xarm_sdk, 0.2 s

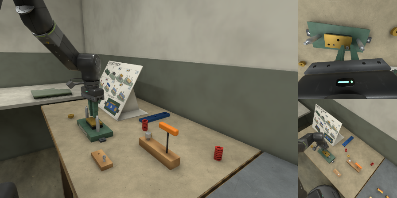R 391 421 61, 0 -1 -100, -42 91 -1, 18. Base. Camera 330 -331 342, 38 88 -28, 92 -39 2
arm.set_servo_cartesian([390.6, 421.4, 61.3, -179.7, -0.1, -154.9])
arm.set_gripper_position(138)
base.move(0.0, 0.0, 0.0)

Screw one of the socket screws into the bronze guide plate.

arm.set_servo_cartesian([390.3, 421.1, 61.5, -180.1, 0.1, -137.4])
base.move(0.0, -0.1, 0.0)
